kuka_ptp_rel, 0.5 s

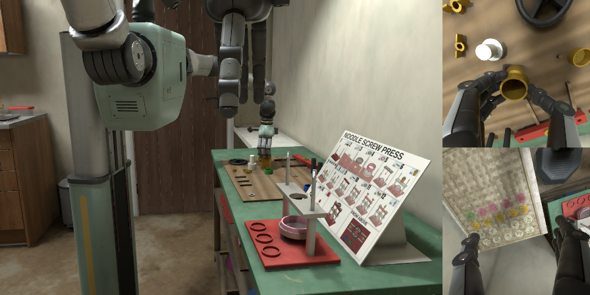R joints 4 139 -11 102 -73 47 12, 376 -544 441, 0 0 -100, 0 100 0, 126, tips 0 -75 145, 23 74 147, 0 74 147, -23 74 147. L joints 102 84 -125 80 -68 5 -16, 393 638 80, 0 0 -100, 22 98 0, 42, tips 0 26 144, 23 -23 145, 0 -33 147, -23 -23 145. Torso joints 745. Base. Camera 418 -942 469, -15 96 -22, 99 15 -1

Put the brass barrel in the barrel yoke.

R: PTP_REL {A1 0.09, A2 -0.03, A3 -0.09, A4 0.01, A5 0.00, A6 -0.02, A7 -0.06}
L: PTP_REL {A1 2.51, A2 1.34, A3 2.35, A4 2.54, A5 -4.63, A6 -1.63, A7 0.78}
L: GRIP(26.9)
L: SET_thumb({thumb_x 0.0, thumb_y -1.2, thumb_z 0.2})
